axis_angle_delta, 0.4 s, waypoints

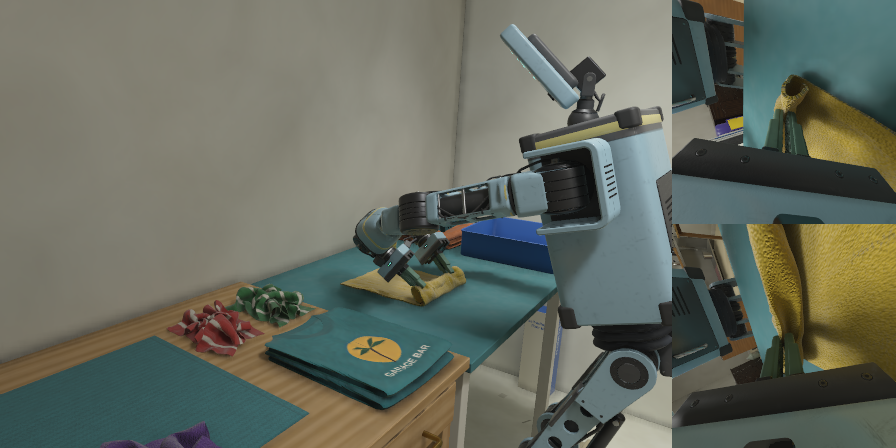R 436 -77 848, -77 19 -60, 61 -1 -79, 5. L 442 93 848, -77 -21 -60, 61 1 -79, 5. Base. Camera -260 1378 1381, 60 -76 -24, -78 -63 2

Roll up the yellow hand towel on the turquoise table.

right position: 2.1 0.0 -1.0; rotation: 0.00 -0.99 0.10 4.7; gripper: 0.3
left position: 2.0 0.0 -0.9; rotation: 0.01 -1.00 0.01 5.0; gripper: 0.4
base: 0.0 0.0 0.0
